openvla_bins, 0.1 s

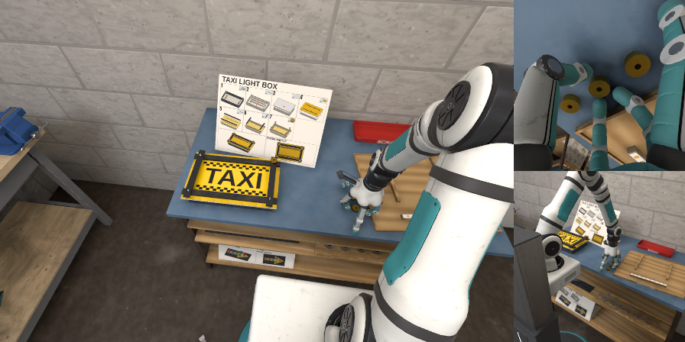R 352 129 880, -1 60 80, 100 1 0, 35, tips 0 -26 146, 89 -29 145, 15 20 146, -14 20 146, -89 -29 145. Base. Head 8 53. Camera 796, 0 -60 -80

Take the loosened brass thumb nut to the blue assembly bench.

126 123 122 128 128 128 59 128 128 128 146 122 115 128 128 128 128 128 128 109 122 115 128 128 128 128 128
